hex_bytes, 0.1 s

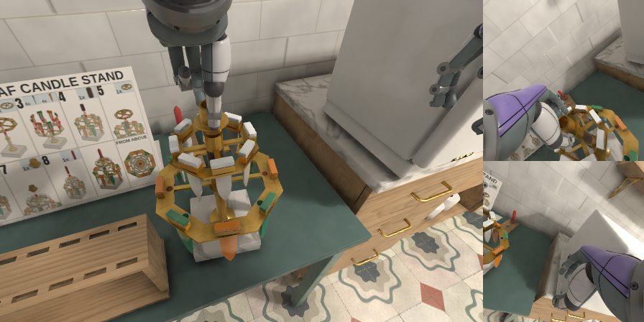R 269 142 231, 0 100 0, -10 0 99, 41, tips 15 19 124, 23 75 125, 7 75 126, -10 40 66. L -42 155 253, -2 100 0, 27 1 -96, 40, tips 15 -19 124, 24 -74 125, 7 -74 125, -10 -40 66. Base. Camera 1217, 0 71 70, 100 0 0

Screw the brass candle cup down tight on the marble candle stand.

80080080080080080092780080080080080080080080080080080080080080080080380075A951800800800800800800800800800800800800800800800
